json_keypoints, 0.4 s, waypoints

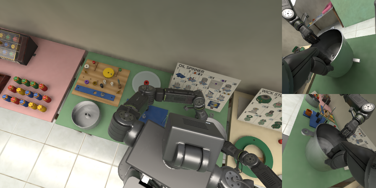R 287 -320 972, 0 0 -100, 40 92 0, 0, tips 13 37 103, 18 45 105, 2 45 105, -10 48 102, -23 51 91. L 385 -126 972, 1 0 -100, 48 88 0, 0, tips 13 -36 104, 18 -44 106, 4 -44 106, -11 -47 101, -23 -50 91. Base. Camera -15 105 2055, 33 14 -93, 48 -88 3
{"right": {"points": [287.2, -320.7, 1092.0, 282.9, -329.5, 972.0, 290.9, -311.2, 972.0], "thumb": [12.9, 37.2, 103.0], "index": [17.7, 45.5, 105.0], "middle": [2.3, 45.1, 105.3], "ring": [-10.3, 48.2, 101.6], "little": [-22.8, 50.8, 91.3]}, "left": {"points": [384.0, -125.2, 1091.5, 389.4, -116.9, 971.5, 379.8, -134.4, 971.6], "thumb": [12.9, -35.6, 103.5], "index": [17.8, -43.6, 105.8], "middle": [3.6, -43.8, 105.5], "ring": [-10.8, -46.8, 101.5], "little": [-22.9, -50.0, 91.3]}, "base": [0.0, 0.0, 0.000]}

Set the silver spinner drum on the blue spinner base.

{"right": {"points": [287.0, -322.2, 1092.3, 282.5, -331.3, 972.3, 290.9, -312.6, 972.3], "thumb": [20.0, 74.4, 74.2], "index": [15.6, 20.9, 90.2], "middle": [4.8, 30.3, 96.5], "ring": [-9.7, 43.1, 99.7], "little": [-22.6, 48.8, 90.8]}, "left": {"points": [384.1, -125.7, 1092.5, 389.6, -117.1, 972.6, 380.0, -134.8, 972.5], "thumb": [19.9, -74.5, 72.9], "index": [14.7, -17.3, 89.6], "middle": [4.5, -28.5, 96.6], "ring": [-9.6, -41.4, 99.0], "little": [-22.7, -49.1, 90.9]}, "base": [-10.4, -24.2, 0.164]}
